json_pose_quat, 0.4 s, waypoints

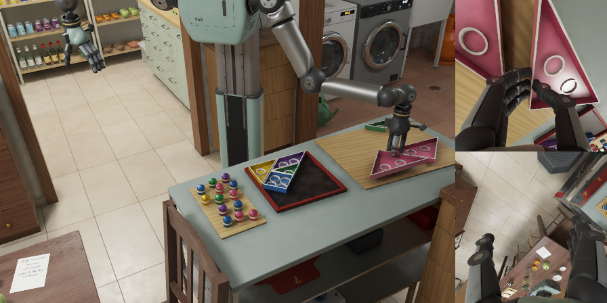R 490 -376 1253, 0 0 -100, 0 100 0, 126, tips 0 -75 145, 23 74 147, 0 74 147, -23 74 147. L 145 755 878, 17 0 -99, 99 -4 17, 0, tips 0 8 145, 23 -7 146, 0 -7 146, -23 -7 146. Base. Camera 1673 758 1817, -76 -36 -54, -39 92 -6
{"right": {"position": [0.490, -0.376, 1.253], "rotation": [0.001, 0.000, -1.000, 0.000], "gripper": 0.126, "thumb": [0.000, -0.075, 0.145], "index": [0.023, 0.074, 0.147], "middle": [0.000, 0.074, 0.147], "ring": [-0.023, 0.074, 0.147]}, "left": {"position": [0.145, 0.755, 0.878], "rotation": [0.059, 0.718, 0.691, 0.059], "gripper": 0.000, "thumb": [0.000, 0.008, 0.145], "index": [0.023, -0.007, 0.146], "middle": [0.000, -0.007, 0.146], "ring": [-0.023, -0.007, 0.146]}, "base": [0.000, 0.000, 0.000]}

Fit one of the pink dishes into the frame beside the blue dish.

{"right": {"position": [0.490, -0.376, 1.254]}, "left": {"position": [0.144, 0.756, 0.890], "rotation": [0.060, 0.719, 0.690, 0.058], "thumb": [0.000, -0.021, 0.126], "index": [0.023, 0.008, 0.139], "middle": [0.000, 0.008, 0.139], "ring": [-0.023, 0.009, 0.139]}, "base": [0.000, 0.000, -0.001]}
